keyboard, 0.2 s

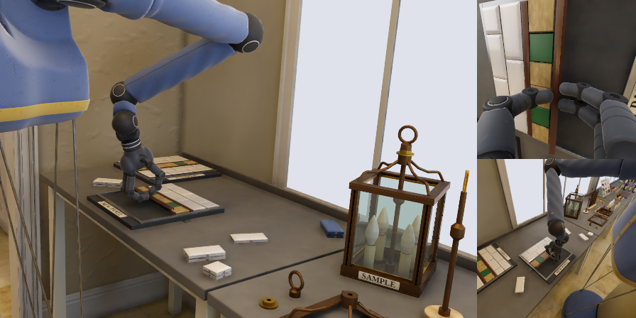R -269 513 1635, 26 94 20, -74 33 -58, 8, tips 0 -17 159, 15 14 160, -15 14 160. Base. Camera 553, 1 22 98, 100 -6 0

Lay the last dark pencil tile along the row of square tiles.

> a2 f4 w1 i1 j1 x8
